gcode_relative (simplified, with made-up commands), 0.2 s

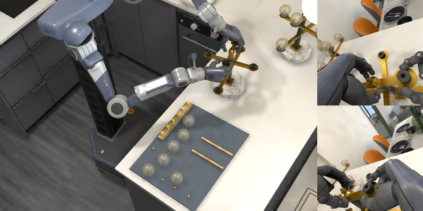R 623 98 255, 8 97 -25, 100 -8 0, 17, tips 15 24 124, 15 69 125, 6 44 75, -10 41 66, -22 40 59. L 615 173 263, 0 -1 -100, -90 -43 0, 37, tips 16 -21 124, 24 -74 126, 6 -73 125, -10 -41 61, -22 -40 55. Base. Camera 1045 -1074 1614, -34 49 -80, 87 49 -8

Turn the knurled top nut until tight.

T1 G91 G1 X0.0 Y0.0 Z0.0 A0.0 B0.0 C0.0 S16.9
T2 G91 G1 X0.0 Y0.0 Z0.0 A0.0 B0.0 C0.0 S37.8
T2 M100 (ring) 0.1 -1.0 0.3
T2 M100 (little) -0.7 -0.5 0.5
